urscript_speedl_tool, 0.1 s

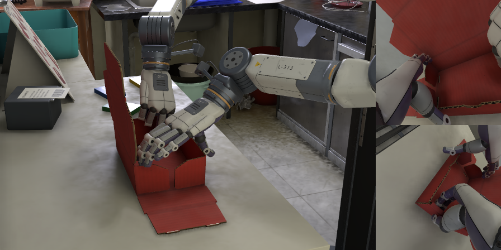R -76 495 1129, -26 95 18, 29 26 -92, 4, tips 15 36 123, 22 55 123, 6 55 122, -10 41 57, -21 41 52. L -26 489 959, -19 98 -9, 81 20 55, 96, tips 15 37 106, 21 -129 107, 4 -131 108, -13 -130 104, -30 -124 84. Base. Camera 1311, 0 39 92, 100 0 0

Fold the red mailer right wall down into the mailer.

speedl(in_tool([-0.001, -0.010, -0.006, -0.77, 0.08, 0.12]), a=5) # right
rq_move(255) # right
set_thumb([0.000, 0.000, 0.000]) # right
set_index([0.000, 0.000, 0.000]) # right
set_middle([0.000, 0.000, 0.000]) # right
set_ring([-0.009, 0.008, -0.009]) # right
set_little([0.000, 0.000, 0.000]) # right
speedl(in_tool([0.000, 0.000, 0.000, 0.00, 0.00, 0.00]), a=5) # left
rq_move(0) # left
set_thumb([0.000, 0.000, 0.000]) # left
set_index([0.000, 0.000, 0.000]) # left
set_middle([0.003, 0.012, 0.000]) # left
set_ring([0.000, 0.000, 0.000]) # left
set_little([0.000, 0.000, 0.000]) # left
set_base([0.000, 0.000, 0.00])
